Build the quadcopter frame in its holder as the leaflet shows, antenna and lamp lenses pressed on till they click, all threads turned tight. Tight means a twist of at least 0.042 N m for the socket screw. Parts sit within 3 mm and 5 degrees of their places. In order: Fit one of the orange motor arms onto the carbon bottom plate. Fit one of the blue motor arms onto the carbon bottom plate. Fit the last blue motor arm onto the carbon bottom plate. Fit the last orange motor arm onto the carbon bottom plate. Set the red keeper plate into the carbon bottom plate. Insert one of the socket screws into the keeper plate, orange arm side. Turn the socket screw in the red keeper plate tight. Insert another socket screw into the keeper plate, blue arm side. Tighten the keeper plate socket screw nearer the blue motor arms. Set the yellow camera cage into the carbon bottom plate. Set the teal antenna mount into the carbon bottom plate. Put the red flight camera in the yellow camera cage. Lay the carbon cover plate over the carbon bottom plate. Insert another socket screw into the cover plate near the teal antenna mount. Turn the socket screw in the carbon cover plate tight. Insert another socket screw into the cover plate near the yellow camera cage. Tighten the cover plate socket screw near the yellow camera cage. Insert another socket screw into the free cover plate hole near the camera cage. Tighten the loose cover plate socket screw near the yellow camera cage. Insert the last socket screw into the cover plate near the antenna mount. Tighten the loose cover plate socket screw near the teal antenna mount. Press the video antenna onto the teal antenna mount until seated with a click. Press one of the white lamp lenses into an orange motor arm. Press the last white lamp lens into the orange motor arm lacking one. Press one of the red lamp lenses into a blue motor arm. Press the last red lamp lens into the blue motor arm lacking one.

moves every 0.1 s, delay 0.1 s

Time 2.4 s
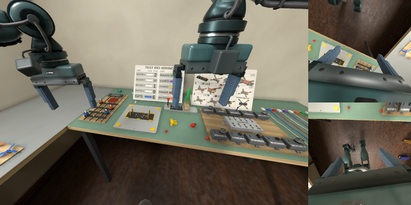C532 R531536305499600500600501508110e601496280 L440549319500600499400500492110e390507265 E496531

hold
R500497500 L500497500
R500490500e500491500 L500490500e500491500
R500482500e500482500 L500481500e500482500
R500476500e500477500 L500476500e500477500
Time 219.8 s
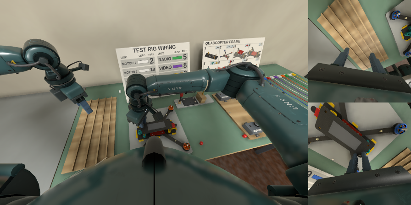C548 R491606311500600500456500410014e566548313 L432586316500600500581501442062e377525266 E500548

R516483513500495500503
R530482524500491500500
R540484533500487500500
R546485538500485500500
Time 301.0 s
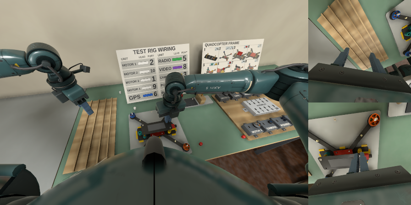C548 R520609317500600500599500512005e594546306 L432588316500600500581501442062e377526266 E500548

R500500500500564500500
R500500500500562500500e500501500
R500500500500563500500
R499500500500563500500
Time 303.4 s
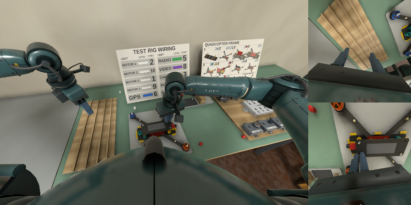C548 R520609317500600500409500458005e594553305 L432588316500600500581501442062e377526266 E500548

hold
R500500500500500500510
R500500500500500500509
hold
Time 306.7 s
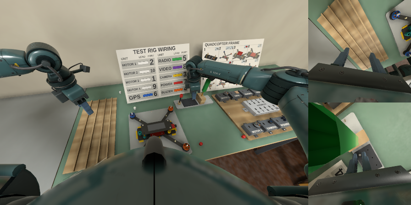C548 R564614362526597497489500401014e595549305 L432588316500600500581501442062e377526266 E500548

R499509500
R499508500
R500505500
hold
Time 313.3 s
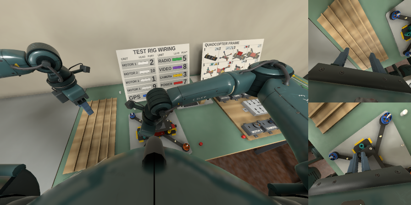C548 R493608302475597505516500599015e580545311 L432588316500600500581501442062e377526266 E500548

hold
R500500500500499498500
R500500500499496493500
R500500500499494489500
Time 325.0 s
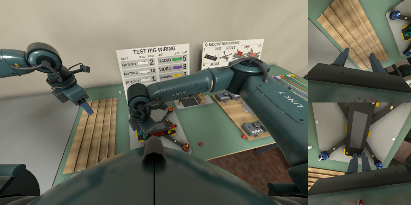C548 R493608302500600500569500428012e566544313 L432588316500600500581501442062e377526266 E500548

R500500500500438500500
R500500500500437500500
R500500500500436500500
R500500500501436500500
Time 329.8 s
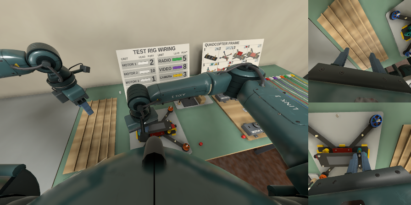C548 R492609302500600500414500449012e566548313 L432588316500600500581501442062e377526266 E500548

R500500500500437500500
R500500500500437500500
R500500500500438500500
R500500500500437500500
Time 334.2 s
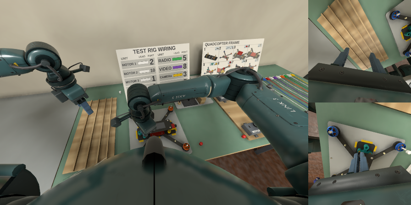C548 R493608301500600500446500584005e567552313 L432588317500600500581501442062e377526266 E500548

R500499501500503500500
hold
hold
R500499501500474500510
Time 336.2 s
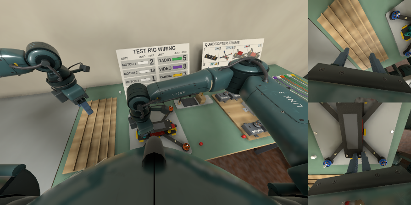C548 R493608302500600500551500414012e566544313 L432588316500600500581501442062e377526266 E500548

R500500500500436500500e499494500
R500500500500437500500
R500500500500437501500
R500501500500438500500
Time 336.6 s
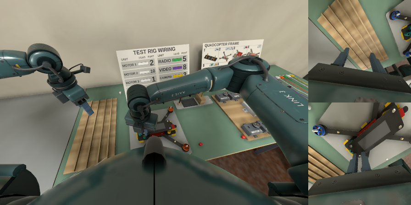C548 R493609302500600500599500487012e566543313 L432589317500600501581501442062e377526266 E500548

R500500500500437500500
R500500500500437500500
R500500500500437500500
R500500501501437500500
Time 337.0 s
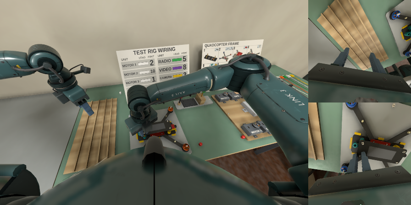C548 R493610302500600500573500569012e566542313 L432589316500600500581501442062e377526266 E500548

R500500500500444500488
R500500500500487500500
R500500500500533500500
R500500501500558500500
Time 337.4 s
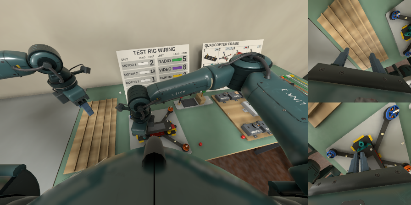C548 R493610302500600500517500599006e565541313 L432589316500600500581501442062e377526266 E500548

R500500501500563500500
R500500501500563500500
R500500501500563500500e500502500
R500500500500564500500
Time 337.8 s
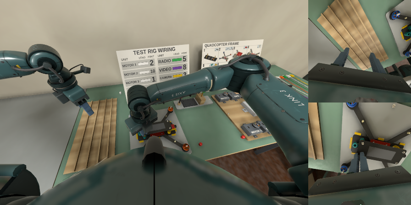C548 R493610302500600500585500552005e566543313 L432589317500600500581501442062e377526266 E500548

R500500500500564500500
R500500500500564500500
R500500500500563500500
R500500501500562500500
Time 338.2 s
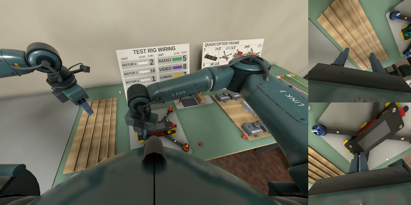C548 R493609302500600500594500465005e566543313 L432588316500600500581501442062e377526266 E500548

R500500501500563500500e501501500
R499500501500563500500
R499500501500563500500
R499500501500563500500
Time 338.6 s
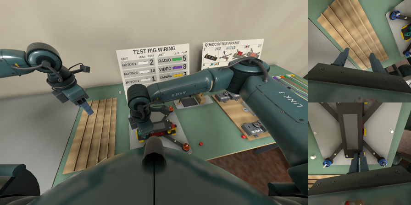C548 R493609302500600500521500402005e566545313 L432588317500600500581501442062e377526266 E500548

R499500501500563500500
R499500501500563500500
R499500501500563500500
R499500501501563500500
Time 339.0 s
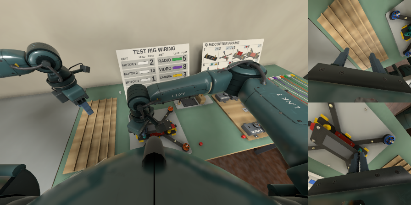C548 R493609301500600500446500416005e566547313 L432588317500600500581501442062e377526266 E500548

R499500501501563500500
R499500501500563500500e502502500
R500500501500563501500
R500500501500563500500
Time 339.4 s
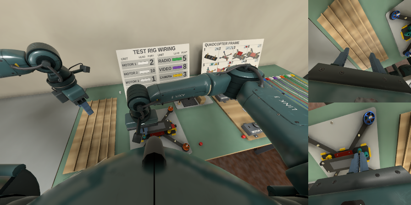C548 R493609301500600500401500490005e566549313 L432588316500600500581501442062e377526266 E500548

R500500501500563500500
R500500501500562500500
R500500501500559500500
R500500501500539500500
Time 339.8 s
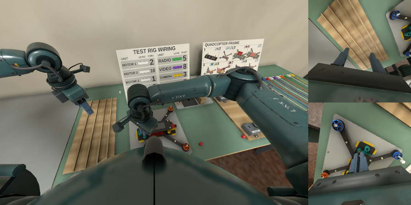C548 R493609301500600500429500571005e567551313 L432588316500600500581501442062e377526266 E500548

R500500501500516500500
hold
hold
R500500501500475500510
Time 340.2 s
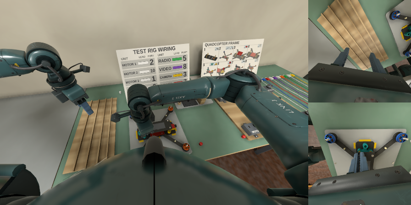C548 R493609301500600500458500591005e567553312 L432588317500600500581501442062e377526266 E500548

R500500501501450500507
R500499500501438500500
R500499499500438500500
R500500499500437500500
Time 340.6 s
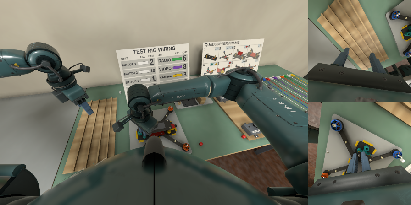C548 R493609302500600500417500555012e567551313 L432588316500600500581501442062e377526266 E500548

R500500500500437500500
R500500500501437500500
R500500500501437500500
R500500500500437500500
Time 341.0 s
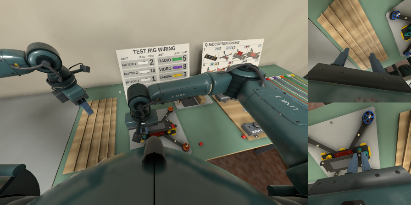C548 R493608302500600500405500469012e567548313 L432588316500600500581501442062e377526266 E500548

R500500500500437500500
R500500500500437500500
R500500500500436500500
R500500500500437500500
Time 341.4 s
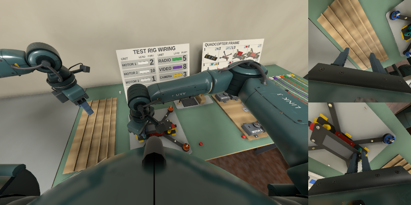C548 R493609302500600500465500406012e566546313 L432588316500600500581501442062e377526266 E500548

R500500500500437500500
R500500500500437500500
R500500500500437500500
R500500500500437500500
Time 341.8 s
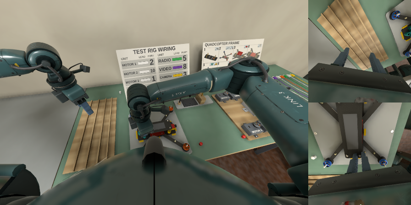C548 R493608302500600500551500414012e566544313 L432588316500600500581501442062e377526266 E500548

R500500500500437500500
R500500500500436500500
R500500500500437501500
R500500500500437501500
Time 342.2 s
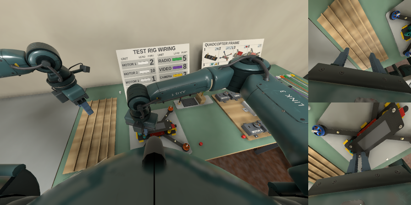C548 R493608302500600500599500487012e566543313 L432588316500600500581501442062e377526266 E500548

R500500500500437500500
R500500500501437500500
R500500500501438500500
R500500500500437500500
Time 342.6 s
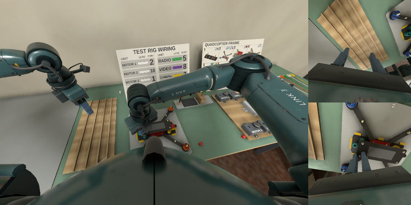C548 R492608302500600500573500569012e566542313 L432588316500600500581501442062e377526266 E500548

R500500500500445500488
R500500500500486500500
R500500500500532500500e499498500
R500500501500558500500
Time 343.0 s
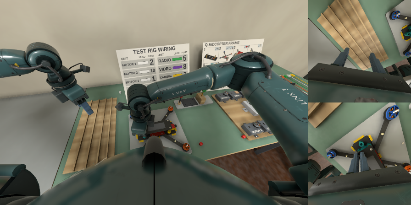C548 R493609302500600500517500598006e566541313 L432588316500600500581501442062e377526266 E500548

R500500501500563500500
R500500500500563500500
R500500500500564500500
R500500500500563500500
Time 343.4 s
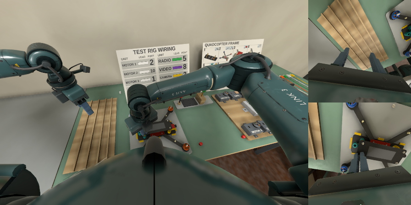C548 R493609302500600500586500552005e566542313 L432588316500600500581501442062e377526266 E500548

R500500500500563500500
R500500500499563500500
R500500500499562500500e501501500
R499500500500564500500
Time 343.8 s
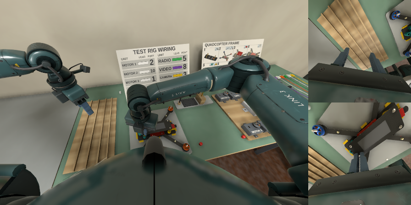C548 R493609302500600500594500466005e566544313 L432588316500600500581501442062e377526266 E500548

R499500500501564500500
R499500500500563500500
R499500501500562501500
R499500501500563501500
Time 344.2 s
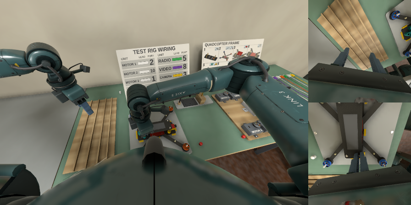C548 R493609302501600500532500405005e566544313 L432588316500600500581501442062e377526266 E500548

R499500501500563500500
R499500501500563500500
R499500501500560500500
R500500501501546500500
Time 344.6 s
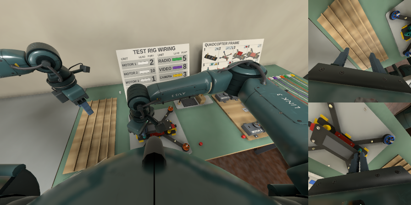C548 R493609301500600499445500416005e566547313 L432588317500600500581501442062e377526266 E500548

R500500501501532500500
R500500500500523500500e499499500
R500500500500521500500
R500500500500497500500
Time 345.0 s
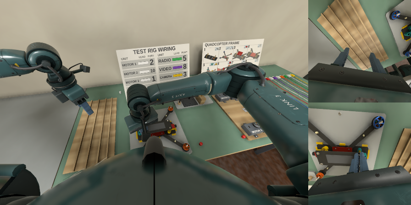C548 R493609302500600500410500455005e566548313 L432588316500600500581501442062e377526266 E500548

R500500500500489500500
hold
hold
hold
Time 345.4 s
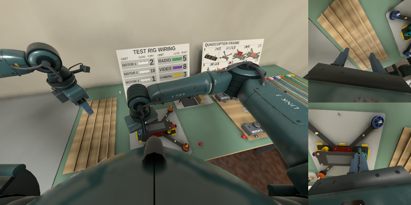C548 R493609302500600500411500454005e566547313 L432588316500600500581501442062e377526266 E500548

R500500500500515500500
R500500500500531500500
R500500500500539500500
R500500500500490500500
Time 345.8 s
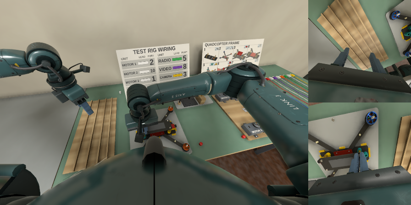C548 R493609302500600500402500480005e566548313 L432588316500600500581501442062e377526266 E500548

R500500500500474500500
hold
hold
hold
R500500500500500500510
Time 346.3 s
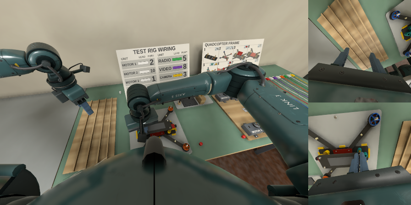C548 R493609302500600500407500464005e566548313 L432588316500600500581501442062e377526266 E500548

R500500500500500500509
hold
hold
R500499500
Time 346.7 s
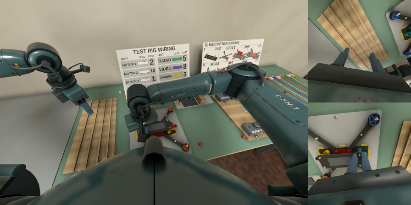C548 R493609302500600500407500464014e566548313 L432588316500600500581501442062e377526266 E500548

R500496500
R501490501
R504481504500502500500
R510476511500506500520
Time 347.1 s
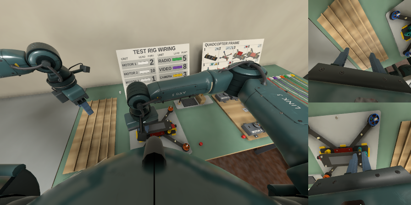C548 R493606302500600500406500465014e567547313 L432588316500600500581501442062e377526266 E500548

R524482525500513500500
R536491539500518500500
R542497545500521500500
R543498546500522500500
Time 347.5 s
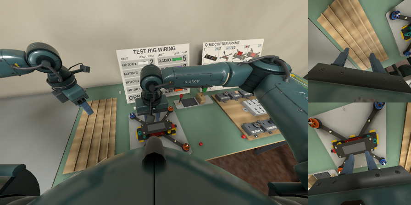C548 R504599314500600500401500483034e576543312 L432588316500600500581501442062e377526266 E500548

R543498546500523500500
R543497546500523500500
R543498546500522500500
R543498545500522499500
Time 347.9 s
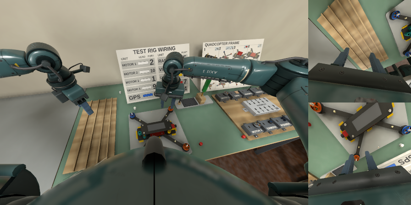C548 R521598333499600500401499516034e591543308 L432588316500600500581501442062e377526266 E500548

R542498544500521499500
R538497541501520499500
R529498531501515500500
R520499521500510500500
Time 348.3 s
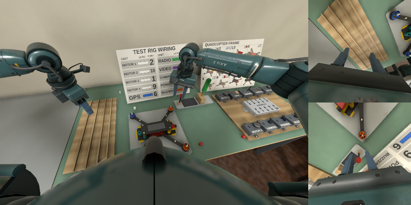C548 R538597350500600500410500544034e597542305 L432588316500600500581501442062e377526266 E500548

R510500510500505500500
hold
hold
hold
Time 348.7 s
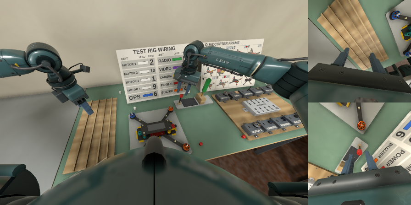C548 R542597354500600500413500550034e598542304 L432588316500600500581501442062e377526266 E500548

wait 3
R499504499
R499508499
R499511499
R500512500
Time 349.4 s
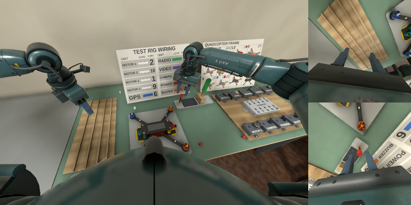C548 R541599354500600500413500550034e598543304 L432588316500600500581501442062e377526266 E500548

R500512500
R500512500
R500507500
R500503500
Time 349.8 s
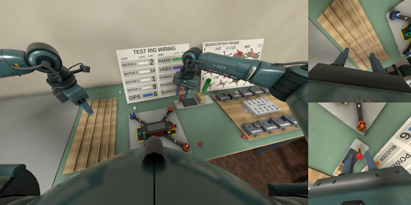C548 R541603354500600500413500550034e598545304 L432588316500600500581501442062e377526266 E500548

hold
R500500500500500500466
hold
hold
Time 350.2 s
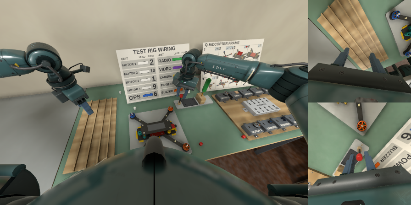C548 R541604354500600500413500550024e598545304 L432588316500600500581501442062e377526266 E500548

hold
hold
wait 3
R500491500
R500482500
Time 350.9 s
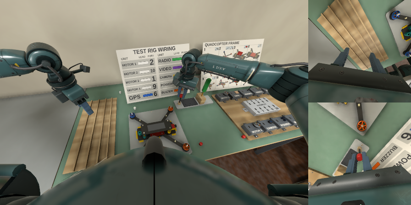C548 R541604354500600500413500550016e598545304 L432588316500600500581501442062e377526266 E500548

R498473498500498500500
R492472493500495500500
R478474481500487500500e494485503
R464481469500479500500e490487505
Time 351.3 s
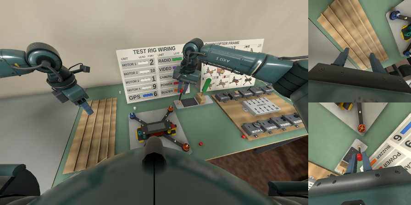C548 R539593352500600500411500546016e598541304 L432588316500600500581501442062e377526266 E500548

R456485462500474500500
R454487461500474500500
R453488460499473500500
R454488460499473500500
